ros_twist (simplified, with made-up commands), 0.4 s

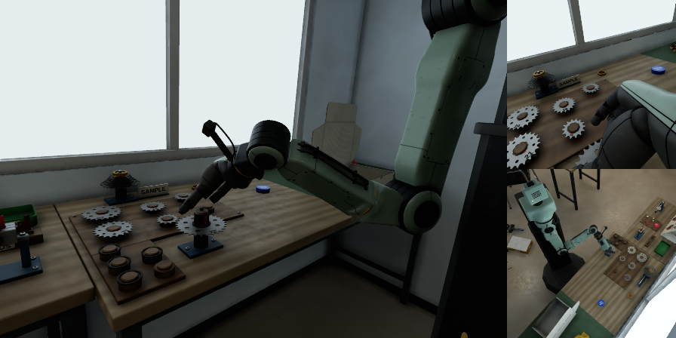R 299 464 104, 25 62 -74, 92 -38 0, 47, tips 20 11 149, 19 101 150, 8 53 89, -14 48 79. Base. Camera -327 555 331, 91 -35 -23, -34 -94 6

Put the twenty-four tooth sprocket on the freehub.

twist: {linear: {x: 0.170, y: 0.167, z: -0.022}, angular: {x: -0.17, y: 0.04, z: 0.12}}
gripper: {position: 0.072}
thumb: {thumb_x: 0.000, thumb_y: -0.034, thumb_z: 0.000}
index: {index_x: 0.000, index_y: 0.035, index_z: 0.000}
middle: {middle_x: 0.000, middle_y: 0.000, middle_z: 0.000}
ring: {ring_x: 0.000, ring_y: 0.000, ring_z: 0.000}
cmd_vel: {linear: {x: 0.000, y: 0.000}, angular: {z: 0.000}}
